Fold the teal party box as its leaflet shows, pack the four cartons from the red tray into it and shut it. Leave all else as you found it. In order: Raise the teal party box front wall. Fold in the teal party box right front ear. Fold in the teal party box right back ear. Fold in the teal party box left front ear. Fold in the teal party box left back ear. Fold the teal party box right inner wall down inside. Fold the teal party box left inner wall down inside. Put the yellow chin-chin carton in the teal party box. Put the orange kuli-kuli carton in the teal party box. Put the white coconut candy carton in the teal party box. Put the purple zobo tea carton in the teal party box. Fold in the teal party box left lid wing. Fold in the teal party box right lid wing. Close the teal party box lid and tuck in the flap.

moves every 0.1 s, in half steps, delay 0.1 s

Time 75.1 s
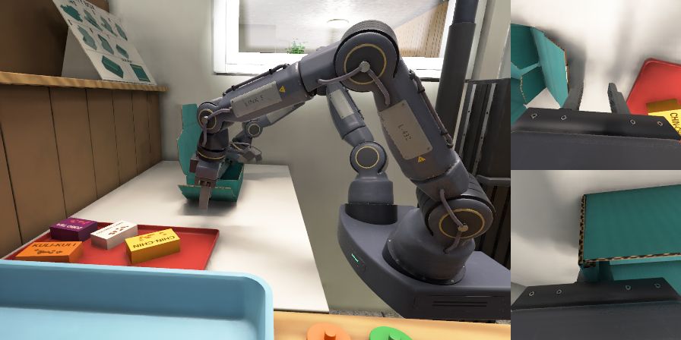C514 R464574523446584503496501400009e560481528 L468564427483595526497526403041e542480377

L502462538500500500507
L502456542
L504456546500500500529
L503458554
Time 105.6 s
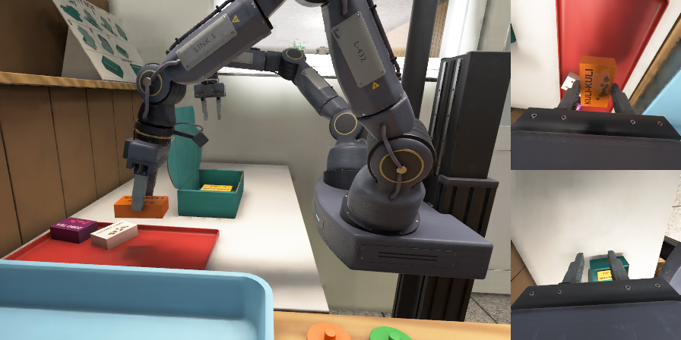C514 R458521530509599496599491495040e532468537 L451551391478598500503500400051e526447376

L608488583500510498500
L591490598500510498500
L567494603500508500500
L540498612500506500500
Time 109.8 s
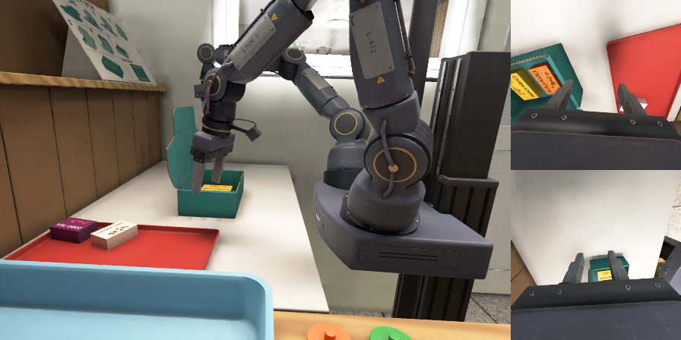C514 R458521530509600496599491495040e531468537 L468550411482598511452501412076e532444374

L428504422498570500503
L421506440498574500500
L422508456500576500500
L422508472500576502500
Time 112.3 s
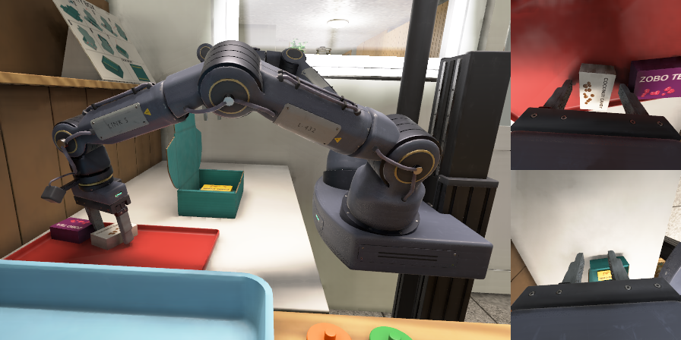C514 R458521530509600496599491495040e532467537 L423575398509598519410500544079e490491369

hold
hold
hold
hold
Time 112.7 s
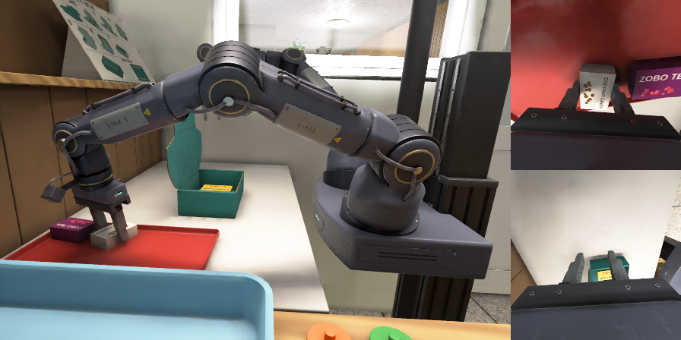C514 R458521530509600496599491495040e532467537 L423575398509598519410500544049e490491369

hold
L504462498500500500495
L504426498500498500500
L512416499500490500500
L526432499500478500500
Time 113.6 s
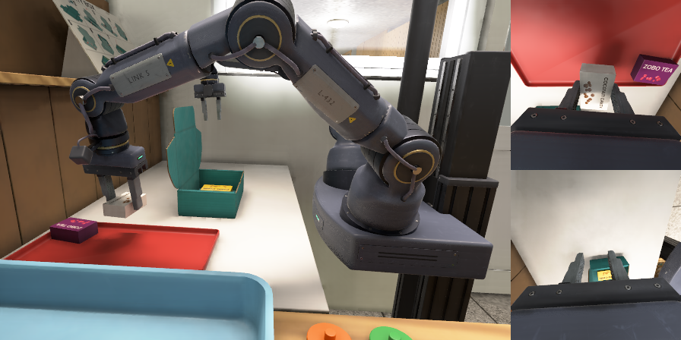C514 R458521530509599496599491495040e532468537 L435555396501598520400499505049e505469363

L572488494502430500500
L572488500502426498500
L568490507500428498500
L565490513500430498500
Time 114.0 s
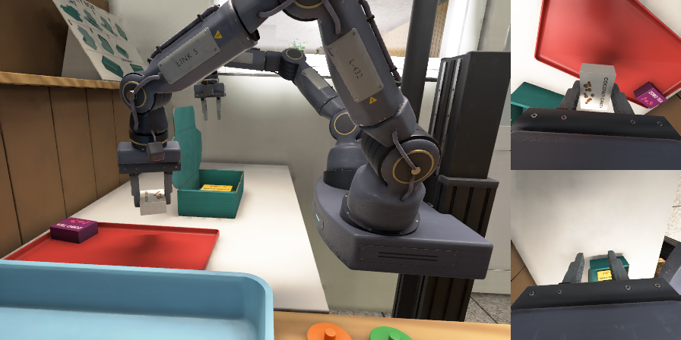C514 R458521530509599496599491495040e532468537 L450554396490598518411500454049e519455363

L563490521500428500500
L563490527500426500500
L560492533500430500500
L556492539500432498500
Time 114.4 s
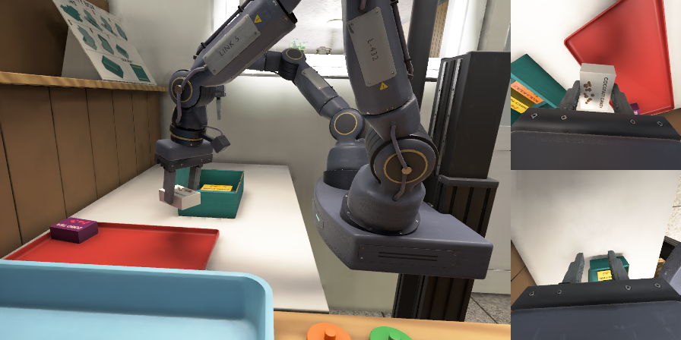C514 R458521530509599496599491495040e531468537 L462552402482598511447499415049e530446370

L550494548500436498500
L543494558500444500500
L534496572500454500500
L522498585500466500500
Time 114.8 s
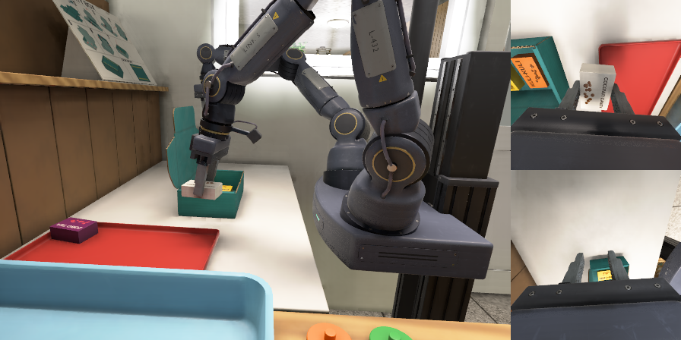C514 R458521530509600496599491495040e531468537 L472551414479598502486499401049e534442381

L511502602502482500500
L502502616502492500500
L496502622
L494502624
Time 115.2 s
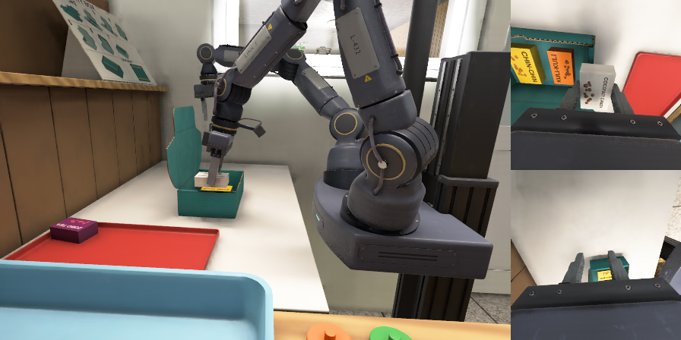C514 R458521530509600496599491495040e531468537 L472552438479598501495500400049e530445398

L496502622
L496502620
L496502624
L496502614
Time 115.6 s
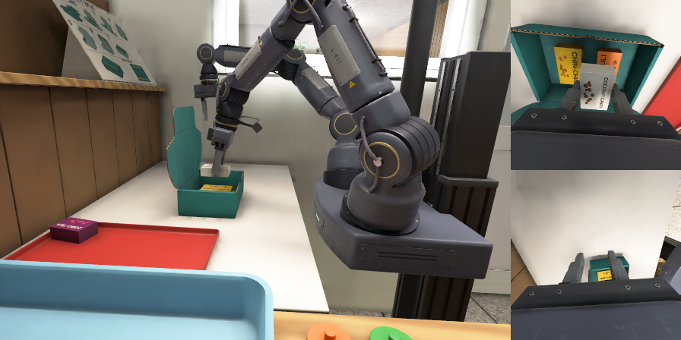C514 R458521530509600496599491495040e532468537 L471552465479598501495500400049e526452415

L498502572
L499500524
hold
hold
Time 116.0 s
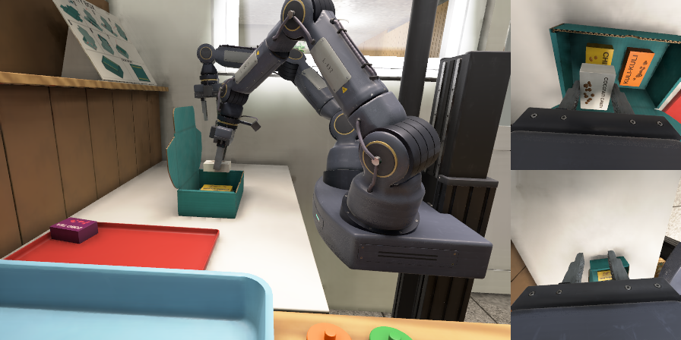C514 R458521530509600496599491495040e532468537 L470553475479598501495500400049e526455422

hold
hold
L502526496
L500554496
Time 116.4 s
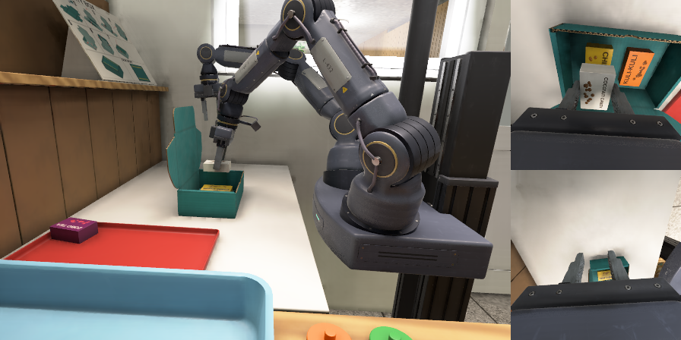C514 R458521530509600496599491495040e532468537 L470555475479598501495500400049e525456422

L500560494
L500548496
L502534498
L502522498
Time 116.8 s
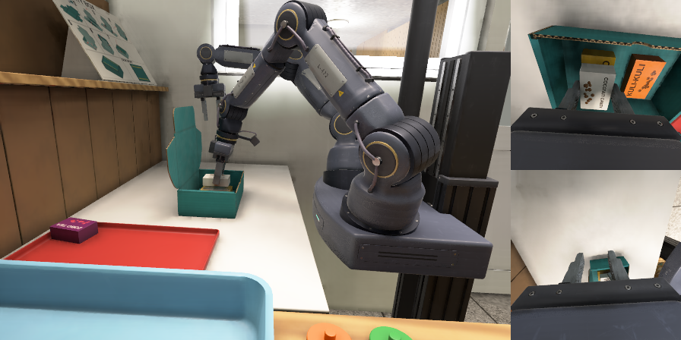C514 R458521530509600496599491495040e532468537 L470566474479598501495500400049e522460426

hold
L502502498500500500515
hold
hold
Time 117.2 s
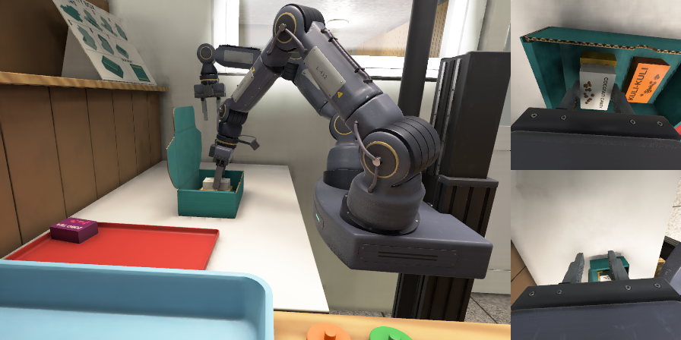C514 R458521530509600496599491495040e532468537 L470567474479598501495500400056e522461427

hold
hold
hold
L512454497
L520414491500500500503
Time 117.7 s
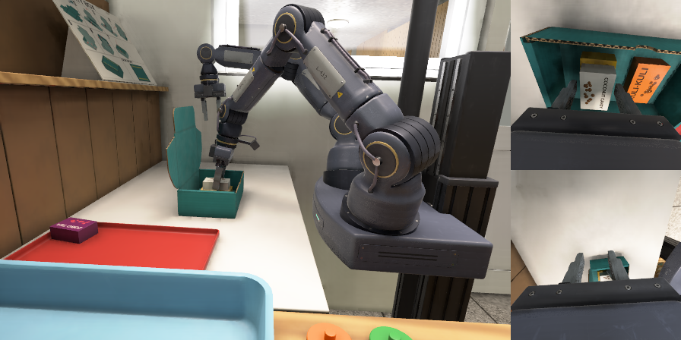C514 R458521530509599496599491495040e532468537 L471565474479598501495500400064e523459426

L520412465
L515440433500502500507
L507468400
L504488380500502498505
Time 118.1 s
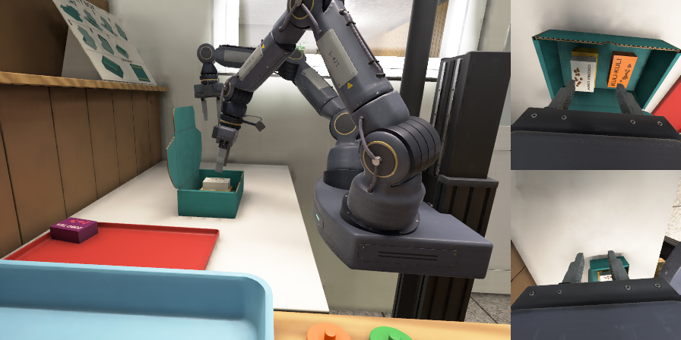C514 R458521530509599495599491495040e531468537 L474551462479598501494500400071e529449412

L503496370
L503496366498500500505
L503496368498502500500
L499496370500502500503
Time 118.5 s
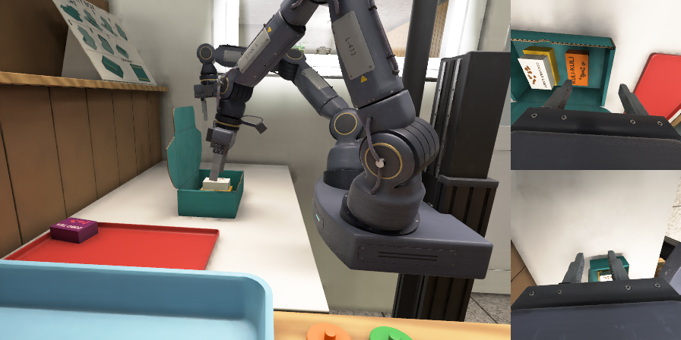C514 R458521530509599495599491495040e531468537 L474550434479598501492500400079e533443394

L486498373500502500500
L470500379500504500500
L444502391498506500500
L421504402498506500500
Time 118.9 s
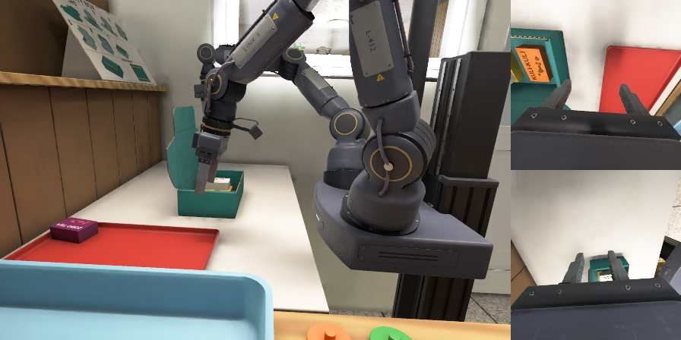C514 R458521530509600496599491495040e531468537 L467550408479598502489500401082e533443379

L402506421500506500500
L391504443500508500500
L380504470498508500500
L372504494500508502500
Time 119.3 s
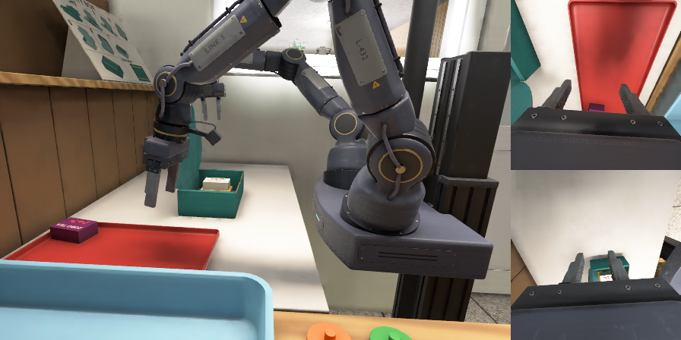C514 R458521530509600496599491495040e532468537 L444551396480598503484500401082e519451376

L362502509500508502500
L367502515500506502500
L385502516500506502500
L401500513500504502500
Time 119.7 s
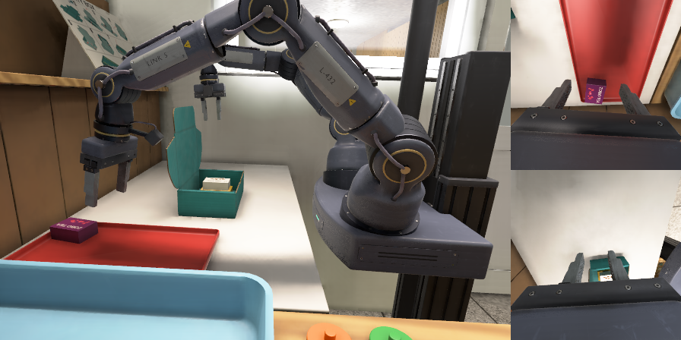C514 R458521530509600496599491495040e532468537 L416552398481598504479500402082e500469381

L410502511500504502500
L430520510500504502500
L454534506
L476524503
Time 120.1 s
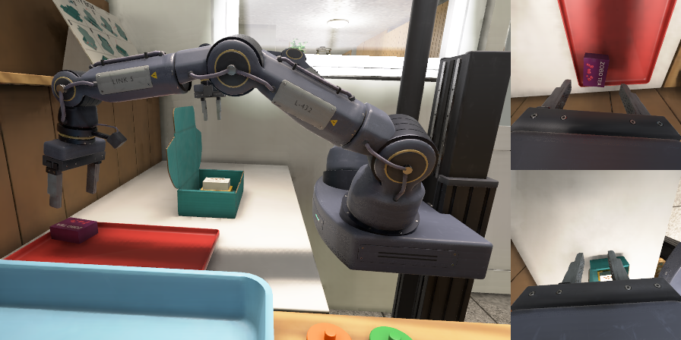C514 R458521530509600496599491495040e532467537 L400557400481598505476500403082e489488387

L494506500
hold
hold
L502534502500500502500
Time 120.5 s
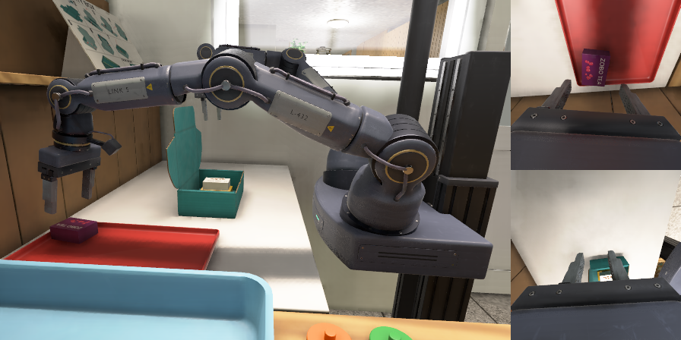C514 R458521530509600496599491495040e532467537 L399558400480598505476500403082e488490387

L504568502
L504572500
L502550498
L502526500
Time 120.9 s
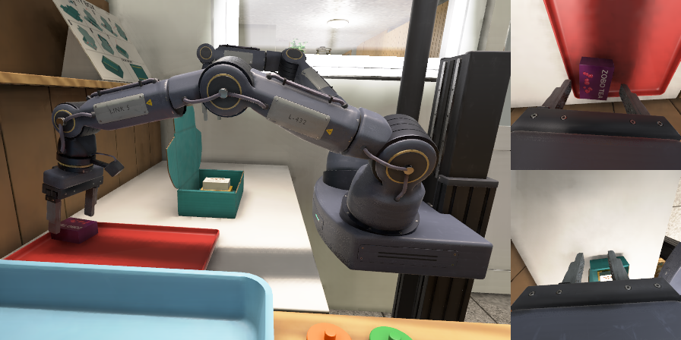C514 R458521530509600496599491495040e532467537 L399571400480598505476500403082e487494387

L504510500
hold
L504496498500500500467
hold
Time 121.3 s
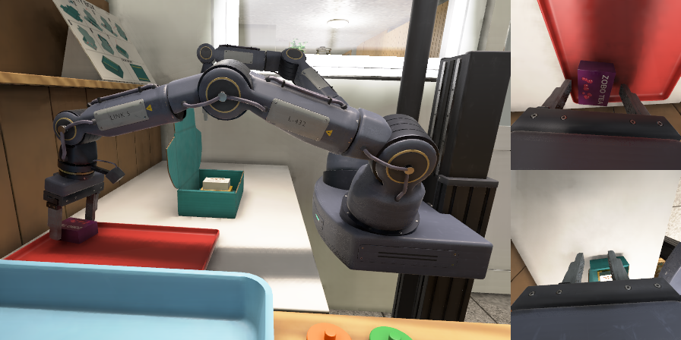C514 R458521530509600496599491495040e532467537 L399572401480598505476500403082e487494387

L502498500
hold
hold
hold
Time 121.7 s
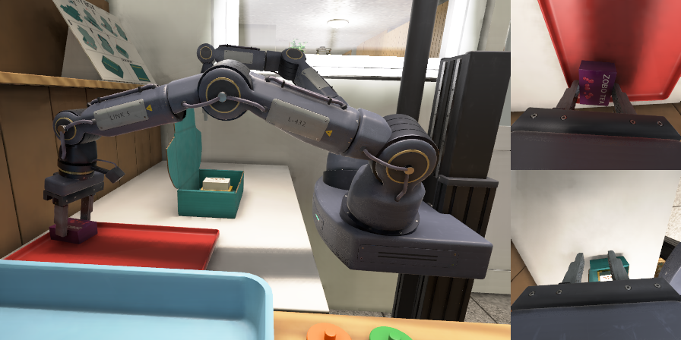C514 R458521530509600496599491495040e532467537 L399572401480598505476500403053e487495387

hold
L502498498500500502496
hold
hold
hold
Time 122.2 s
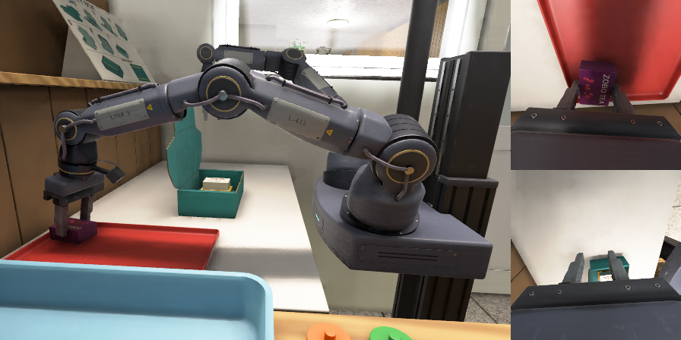C514 R458521530509600496599491495040e532467537 L399572400479598505476500403052e487494387

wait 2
L504460500
L506424500
L520412497
L540430494
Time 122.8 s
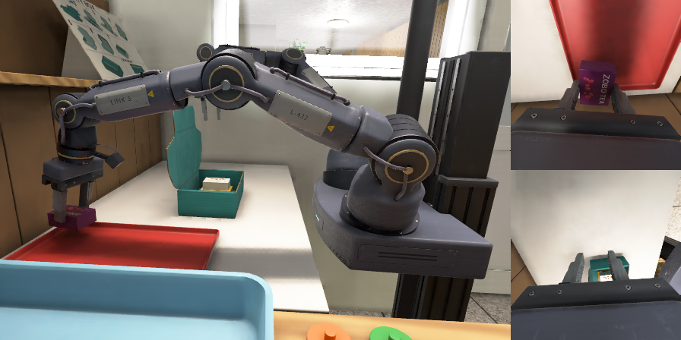C514 R458521530509600496599491495040e532467537 L401560400479598505476500403052e490487386

L568452491500496498500
L591476487500494498500
L611486486500494500500
L629486485500494500500
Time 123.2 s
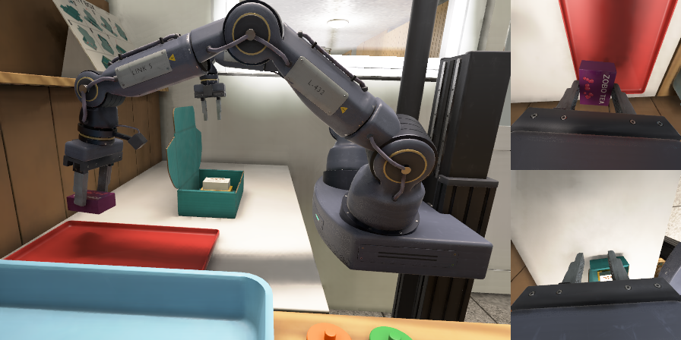C514 R458521530509599496599491495040e532467537 L418553398478598504479499402052e502466381

L643488485500494498500
L646490489500492498500
L642490501500490498500
L635488525500490498500
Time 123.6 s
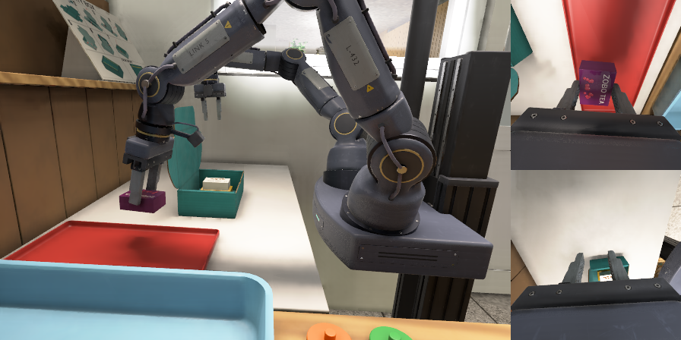C514 R458521530509599496599491495040e532468537 L448551396478597503485500401052e523449376

L623488552500490498500
L606490577500490498500
L579494596500490496500
L541500608
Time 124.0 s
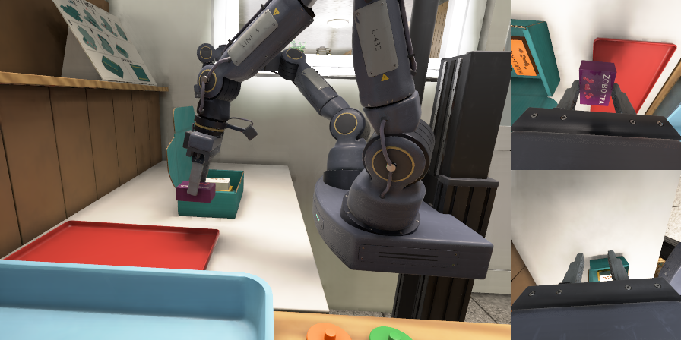C514 R459521530509600496599491495040e531468537 L470549411478598501493500400052e536442381

L516502617500498498500
L500504622
L492504625
L488504625
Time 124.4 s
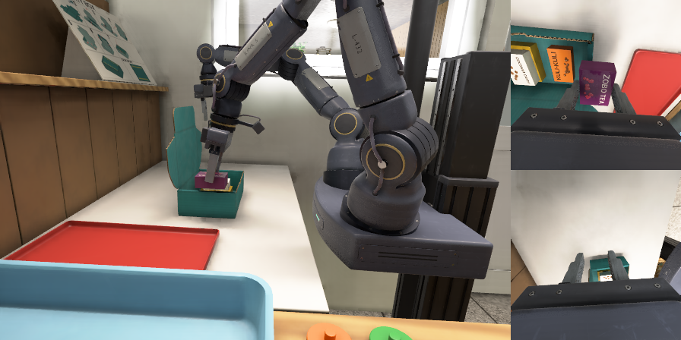C514 R458521530509600496599491495040e531468537 L471550438479598501494499400052e531444397

L491504607
L497502556
L501500514502500502500
hold
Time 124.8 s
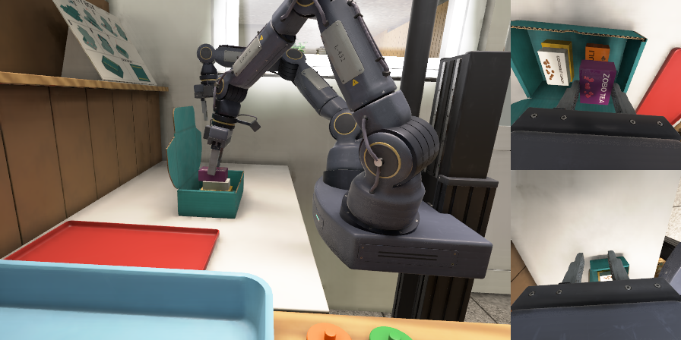C514 R458521530509600496599491495040e532468537 L470551452479598501494500400052e528448407

hold
hold
L498526498
L496554496
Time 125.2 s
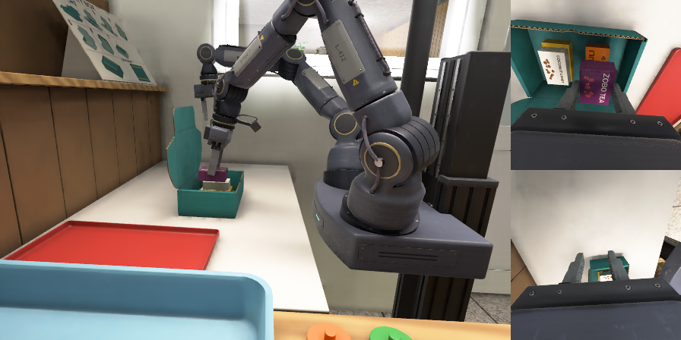C514 R458521530509600496599491495040e532468537 L470553452479598501494500400052e527448407

L496562496500498498500
L498550496
L500534496500500500500
L502520498
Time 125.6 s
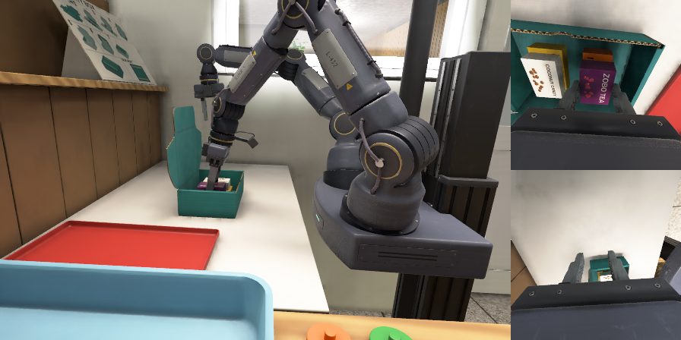C514 R458521530509600496599491495040e532468537 L469564452480598501495500400052e523453412

L502508498
L502502498500500500516
hold
hold
hold
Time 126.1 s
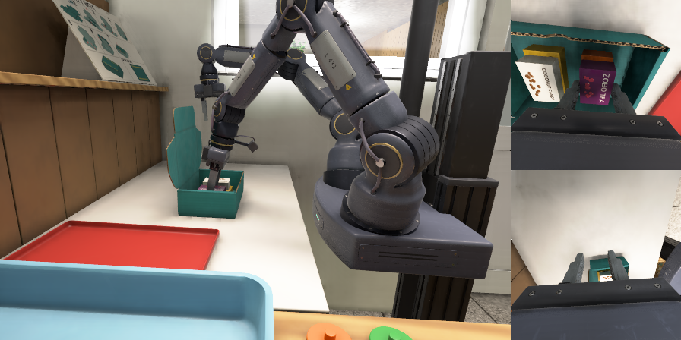C514 R458521530509600496599491495040e531468537 L469565452479598501495500400054e522453413

hold
hold
hold
hold
L510456496500502500500
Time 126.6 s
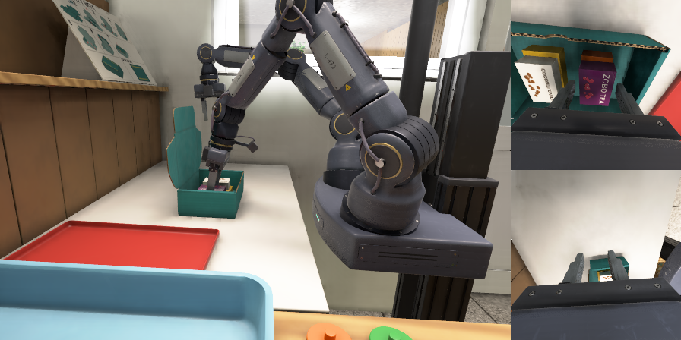C514 R458521530509600496599491495040e532468537 L469565452480598501494500400068e522453413

L518416493500508500492
L521408483500522498500
L517424471498538496482
L512438461496552494500
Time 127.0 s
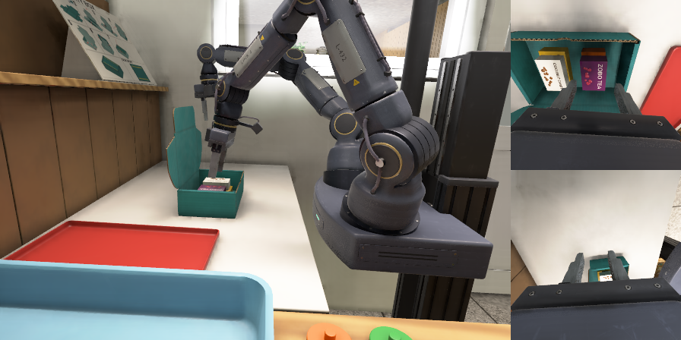C514 R459521530509600496599491495040e532468537 L472548449481598503479499402051e529446400

L510446457496560492491
L504448454496564492500
L496450454496566492500
L488454455496566492500
